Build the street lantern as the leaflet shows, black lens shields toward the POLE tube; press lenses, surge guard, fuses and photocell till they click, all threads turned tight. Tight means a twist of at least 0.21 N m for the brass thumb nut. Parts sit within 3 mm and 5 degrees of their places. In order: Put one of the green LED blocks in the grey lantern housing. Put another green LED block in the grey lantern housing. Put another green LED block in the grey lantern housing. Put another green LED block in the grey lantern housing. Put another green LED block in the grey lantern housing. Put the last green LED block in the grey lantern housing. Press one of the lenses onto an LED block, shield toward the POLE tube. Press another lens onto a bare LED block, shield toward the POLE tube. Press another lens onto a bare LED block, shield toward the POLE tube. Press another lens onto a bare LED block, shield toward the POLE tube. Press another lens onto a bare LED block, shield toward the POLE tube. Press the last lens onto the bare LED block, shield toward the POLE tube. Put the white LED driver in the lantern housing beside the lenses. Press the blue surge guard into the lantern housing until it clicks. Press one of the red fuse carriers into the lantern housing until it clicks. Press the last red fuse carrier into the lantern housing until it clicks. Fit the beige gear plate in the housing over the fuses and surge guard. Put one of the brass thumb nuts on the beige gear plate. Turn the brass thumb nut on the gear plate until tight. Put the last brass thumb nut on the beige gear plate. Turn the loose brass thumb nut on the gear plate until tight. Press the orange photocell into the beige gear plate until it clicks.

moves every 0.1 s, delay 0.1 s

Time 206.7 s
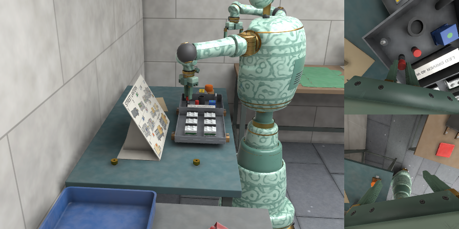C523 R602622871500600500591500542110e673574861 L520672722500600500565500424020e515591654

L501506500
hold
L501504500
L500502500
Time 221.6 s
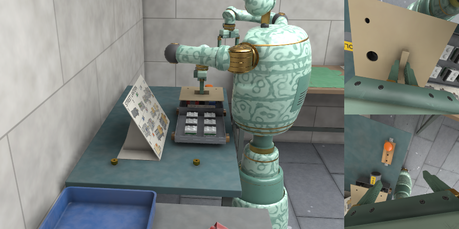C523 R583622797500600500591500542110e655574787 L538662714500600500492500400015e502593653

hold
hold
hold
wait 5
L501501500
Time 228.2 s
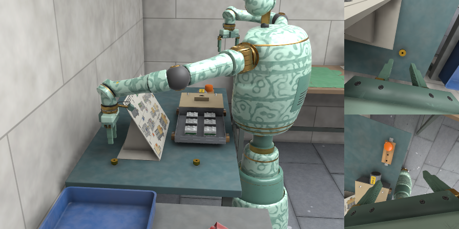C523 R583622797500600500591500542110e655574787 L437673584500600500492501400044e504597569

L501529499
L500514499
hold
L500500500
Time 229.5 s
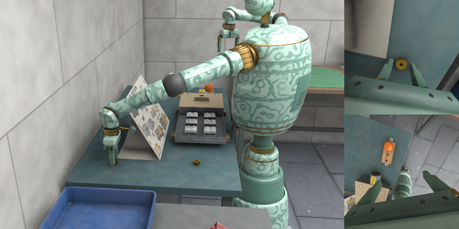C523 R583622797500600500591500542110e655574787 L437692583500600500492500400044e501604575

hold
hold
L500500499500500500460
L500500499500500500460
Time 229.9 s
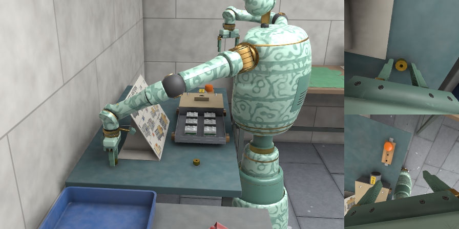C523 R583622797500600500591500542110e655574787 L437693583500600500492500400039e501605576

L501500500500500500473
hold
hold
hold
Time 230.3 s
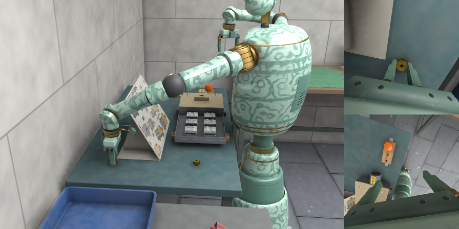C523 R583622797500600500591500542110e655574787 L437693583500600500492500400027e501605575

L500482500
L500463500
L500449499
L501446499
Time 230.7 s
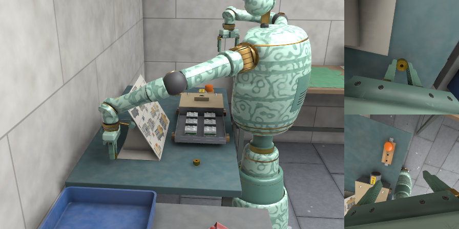C523 R583622797500600500591500542110e655574787 L437681583500600500492500400027e503599570

L500445500
L500445500
L500445500
L500444499
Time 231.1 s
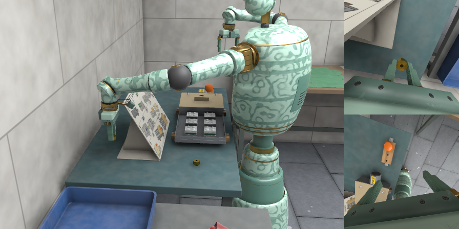C523 R583622797500600500591500542110e655574787 L437658583500600500492500400027e507592564

L500445500e501484497
L500445500
L500445500
L500447500
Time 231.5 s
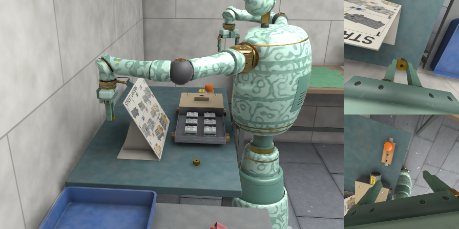C523 R583622797500600500591500542110e655574787 L437636583500600501492501400027e507586563

L500455500
L500465500499500500500
L500480501
hold
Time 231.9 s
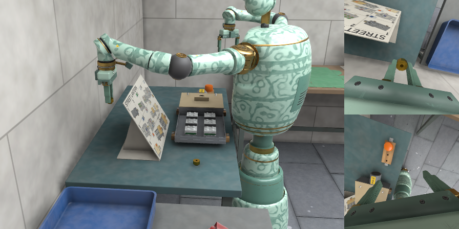C523 R583622797500600500591500542110e655574787 L437621583500600500492500400027e506582565

hold
hold
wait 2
B499495503
B498487508
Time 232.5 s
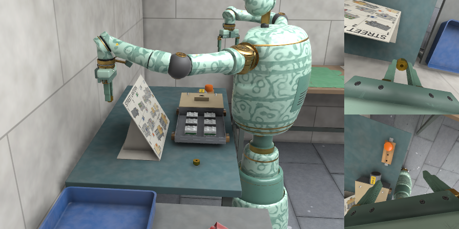C523 R583622797500600500591500542110e655574787 L437621583500600500492500400027e506582566

L502498500 B497477515
B496468521
B495460526
B495455529
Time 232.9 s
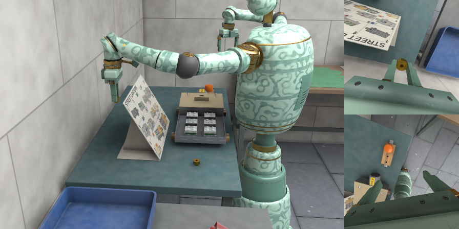C523 R584622803500600500589500547110e655574799 L448621582500600500497500400027e520582569

B495450532
B494448534
B494448534
B494449534
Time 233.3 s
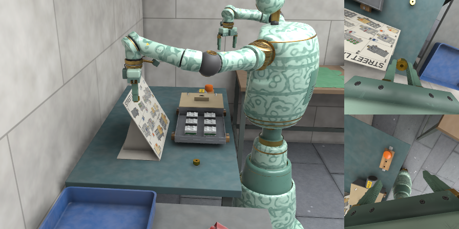C523 R583622816500600500584500555110e655574819 L469621583500600500506500400027e542582577

B495451532
B495456529
B496462524
B496470519
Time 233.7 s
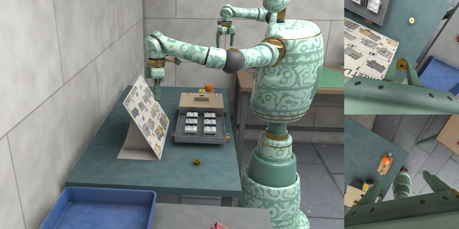C523 R582622828500600500579500562110e653574836 L489621586500600500515500401027e561582585

B497480513
L499501498 B498489507
hold
hold
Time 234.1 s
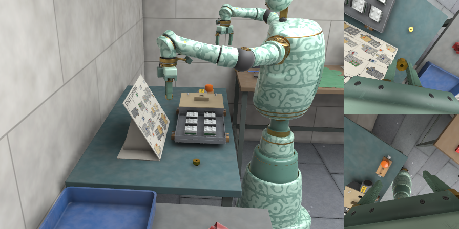C523 R581622833500600500577500564110e653574841 L496621588500600500518500402027e567582589

hold
hold
hold
hold
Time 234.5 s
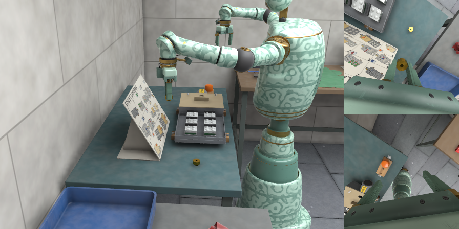C523 R581622832500600500577500564110e653574841 L496621587500600500518500402027e567582589

hold
L504501510500493500500
L510503521500487500500
L515506533500483500500
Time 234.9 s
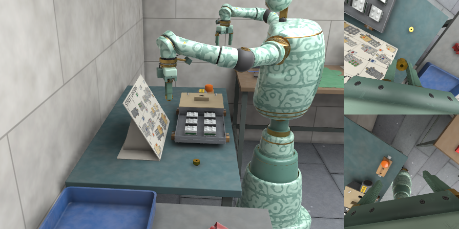C523 R581622832500600500577500564110e653574841 L497622590500600500524500403027e568583587

L518508542500481500500
L521509548500480500500
L522509550501480499500
L523510553501480499500
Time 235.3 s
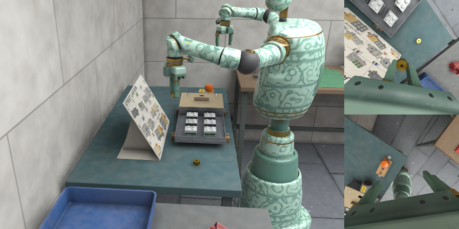C523 R581622832500600500577500564110e653574841 L504625607499600499549499413027e572584585

L522510554501480499500
L522510553501481500500
L523511553501481500500
L523511553501481500500e486495510
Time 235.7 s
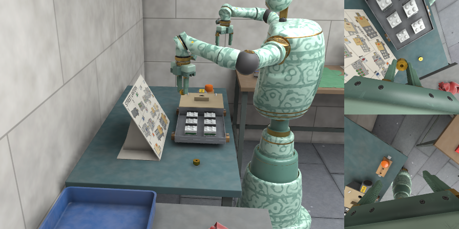C523 R581622832500600500577500564110e653574841 L513629629499600499572500430027e569584586

L522511553500481499500e482493513
L522510553500481499500e479494517
L522511553500481500500e478495519
L522511553501481500500e476493524
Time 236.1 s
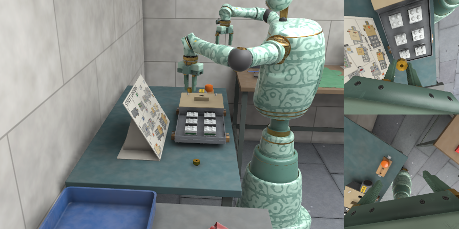C523 R581622832500600500577500564110e653574841 L521634651500600499588500452027e561582593

L522511553501481500500
L523511553501481500500
L522512553500481500500
L522512553500481500500
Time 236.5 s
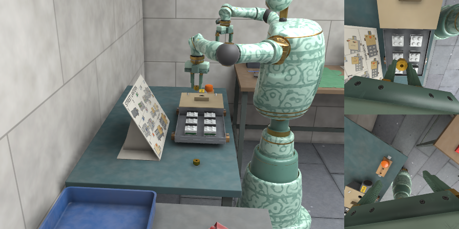C523 R581622832500600500577500564110e653574841 L530639673500600500598500478027e550579607

L522512553501482500500
L522512553501482500500
L522513552501481500500
L522514553501480500500
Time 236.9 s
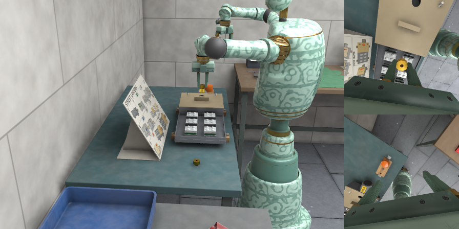C523 R581622832500600500577500564110e653574841 L539645695500600499600500504027e541577627

L522514553501481500500
L522514554500481500500
L521515553500480500500
L521516551501480501500
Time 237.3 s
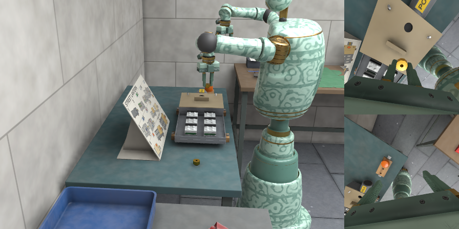C523 R581622832500600500577500564110e653574841 L547651717501600499595500532027e537577651

L520518548501480501500
L518519544501481501500
L515519537501482500500
L510519523501487500500
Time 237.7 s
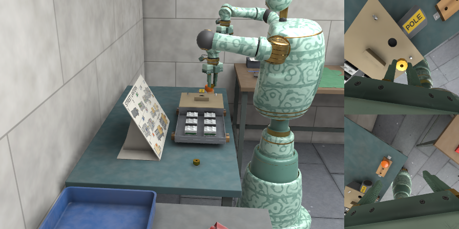C523 R581622832500600500577500564110e653574841 L555658736500600499582501557027e540580671

L504516511501493500500
L501510504501497500500
hold
hold
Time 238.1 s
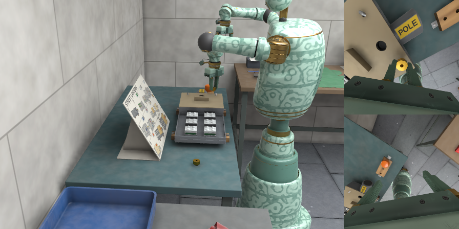C523 R581622832500600500577500564110e653574841 L557664740500600500576500565027e540583674

hold
hold
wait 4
L503501496500500501500
L506502492
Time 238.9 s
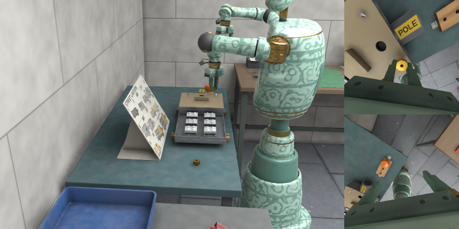C523 R581622832500600500577500564110e653574841 L557664740500600500576500565027e540583674

L508502491
L507501491
L506501494
L504501496
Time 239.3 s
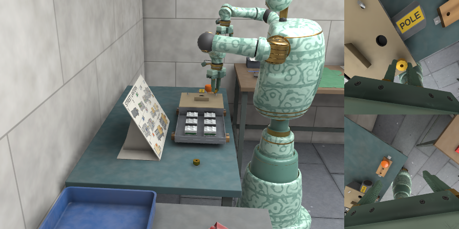C523 R581622832500600500577500564110e653574841 L560665736499600500576500565027e540583673

L502501499500500501500
L500501499
L500503500
L500505500
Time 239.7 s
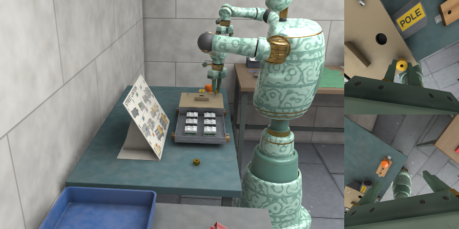C523 R581622832500600500577500564110e653574841 L560666736498600500576501565027e540583673

L501506500
L501506499
hold
L500501500
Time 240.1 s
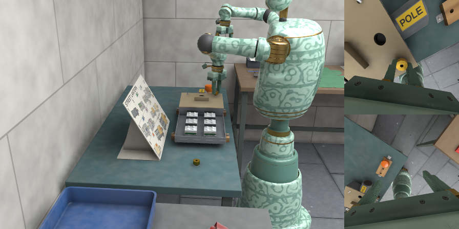C523 R581622832500600500577500564110e653574841 L560668736499600500576501565027e540584673

hold
hold
L500501500500521500500
L500501500500543500500
L500501500500555500500
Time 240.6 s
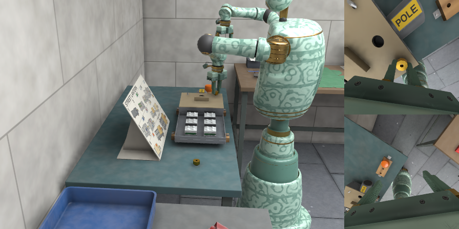C523 R581622832500600500577500564110e653574841 L560668736499600500591501541027e540586672

L500501500500555500500
L501501500500555500500
L501501500500554500500
L502501500500555500500
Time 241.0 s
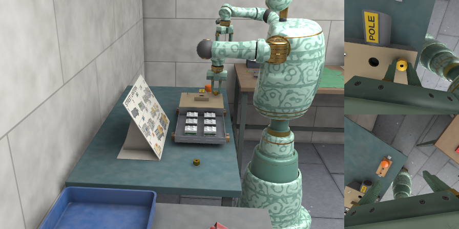C523 R581622832500600500577500564110e653574841 L560668736499600501594501465027e539592670

L502501500500555500500
L502501500500555500500
L502501500500555501500
L503501500500555501500
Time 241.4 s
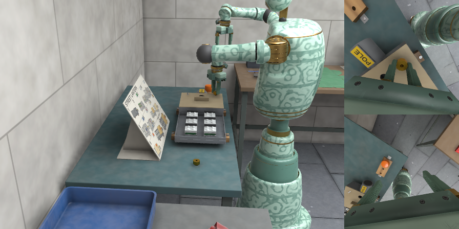C523 R581622832500600500577500564110e653574841 L559668736499600501542501409027e539597668

L503501500500556501500
L503501499500556500500
L503500499500555500500
L503500499499555500500
